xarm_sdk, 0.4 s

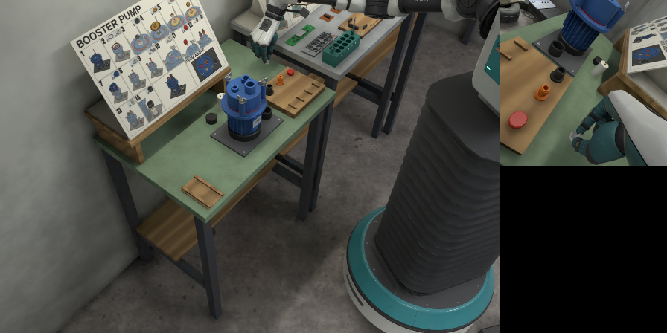R 434 -602 841, 0 0 -100, 84 54 0, 0, tips 15 36 124, 16 54 126, 6 44 72, -10 40 64, -21 39 57. Base. Camera 933 649 1898, -21 -60 -77, -94 33 0
arm.set_servo_cartesian([434.1, -601.7, 841.2, -179.7, -0.1, 122.8])
arm.set_gripper_position(0)
arm.move_thumb(14.9, 35.5, 124.2)
arm.move_index(16.2, 54.4, 125.8)
arm.move_middle(6.4, 43.8, 71.7)
arm.move_ring(-10.0, 40.3, 64.0)
arm.move_little(-21.5, 39.2, 57.3)
base.move(0.0, 0.0, 0.0)

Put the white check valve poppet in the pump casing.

arm.set_servo_cartesian([464.2, -548.3, 930.7, -179.4, -1.9, 125.0])
arm.move_thumb(15.4, 37.7, 124.4)
arm.move_index(16.2, 52.1, 125.1)
arm.move_middle(6.3, 43.8, 71.6)
arm.move_ring(-10.0, 40.4, 64.0)
arm.move_little(-21.2, 39.2, 57.1)
base.move(0.1, 0.0, 0.0)
